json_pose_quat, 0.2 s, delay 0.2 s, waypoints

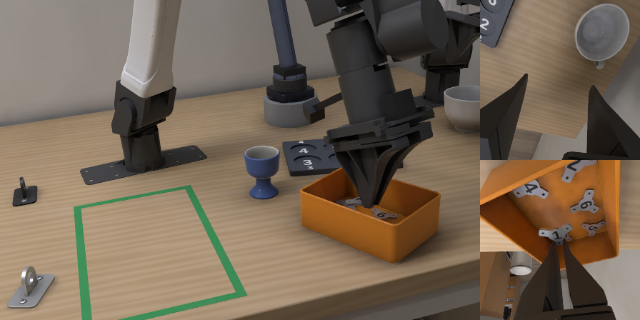R 421 -113 851, 38 6 -92, -17 99 0, 8. L 266 169 954, -7 3 -100, -1 100 4, 75. Camera 945 -476 1178, -86 33 -40, 39 92 -7
{"right": {"position": [0.421, -0.113, 0.851], "rotation": [0.194, -0.085, 0.977, 0.016], "gripper": 0.008}, "left": {"position": [0.266, 0.169, 0.954], "rotation": [0.034, 0.007, -0.999, -0.018], "gripper": 0.075}}

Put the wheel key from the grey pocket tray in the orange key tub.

{"right": {"position": [0.418, -0.114, 0.819], "rotation": [0.184, -0.087, 0.979, 0.015], "gripper": 0.000}, "left": {"position": [0.265, 0.168, 0.954]}}
